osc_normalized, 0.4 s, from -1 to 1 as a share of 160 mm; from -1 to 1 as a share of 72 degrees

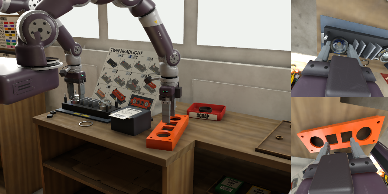R 402 -476 74, 0 0 -100, -100 -9 0, 67. L 525 31 66, 0 -1 -100, -16 -99 1, 57. Base. Camera -675 -856 470, 88 39 -27, 40 -92 -1

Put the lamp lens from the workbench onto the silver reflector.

[0.000, 0.000, 0.000, 0.000, 0.000, 0.000, -0.42, -0.005, 0.001, 0.001, 0.002, 0.002, 0.000, -0.53, 0.000, 0.000, 0.000]
